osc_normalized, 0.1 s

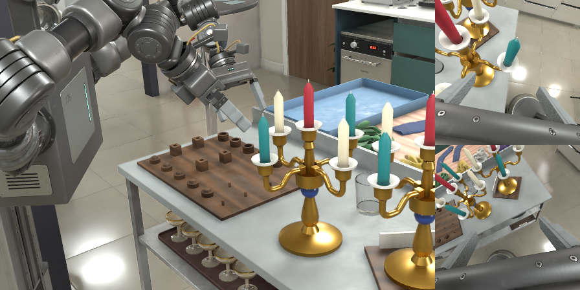R 497 -277 525, 55 30 -78, 39 -92 -8, 110. L 511 119 383, 33 -50 -80, -83 -56 0, 110. Camera 541 -1300 889, -6 92 -39, 100 4 -7

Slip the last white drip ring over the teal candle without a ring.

done
